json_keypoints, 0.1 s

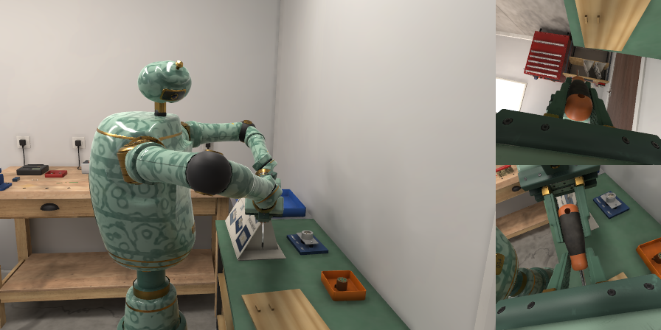R 379 -69 261, 2 79 -61, 100 -2 0, 26. L 379 -28 274, -1 -87 -50, 100 -1 0, 32. Base. Camera 343 -1260 686, -2 98 -21, 100 2 4
{"right": {"points": [376.7, -163.3, 334.8, 355.6, -68.2, 261.0, 402.0, -69.1, 261.2]}, "left": {"points": [380.9, 76.3, 334.0, 405.2, -28.1, 274.2, 353.7, -27.4, 274.2]}, "base": [0.0, 0.0, 0.000]}

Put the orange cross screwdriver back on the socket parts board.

{"right": {"points": [376.9, -163.2, 334.3, 368.9, -68.4, 260.5, 388.9, -68.7, 260.6]}, "left": {"points": [381.2, 76.6, 334.0, 390.0, -27.6, 274.4, 369.9, -27.4, 274.4]}}
